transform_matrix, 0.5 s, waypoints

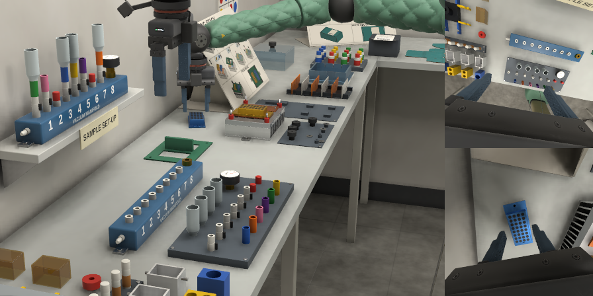R 921 -196 44, 0 0 -100, -93 -38 0, 54. L 693 556 329, 0 0 -100, 0 -100 0, 110. Base. Camera 195 1803 678, 29 -90 -34, -95 -31 0
right matrix: 0.376 -0.926 0.000 0.921 -0.926 -0.376 -0.001 -0.196 0.001 0.000 -1.000 0.044; gripper: 0.054
left matrix: 1.000 0.000 -0.001 0.693 0.000 -1.000 -0.001 0.556 -0.001 0.001 -1.000 0.329; gripper: 0.110
base: 0.000 0.000 0.000

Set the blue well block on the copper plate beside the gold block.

right matrix: 0.367 -0.930 0.001 0.919 -0.930 -0.367 -0.002 -0.195 0.002 0.000 -1.000 0.016
left matrix: 1.000 0.000 0.000 0.693 0.000 -1.000 0.000 0.556 0.000 0.000 -1.000 0.329
